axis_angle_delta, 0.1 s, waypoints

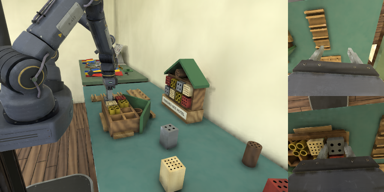R 359 67 871, 0 0 -100, -1 100 0, 50. L 425 393 938, 0 -1 -100, 18 98 -1, 80. Base. Camera 223 -758 1201, 36 87 -35, 93 -36 4

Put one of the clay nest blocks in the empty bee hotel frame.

right position: 0.0 0.0 -0.2; rotation: 0.24 -0.73 0.64 0.1; gripper: 4.2
left position: 0.0 -0.1 0.0
base: 0.0 0.0 0.0
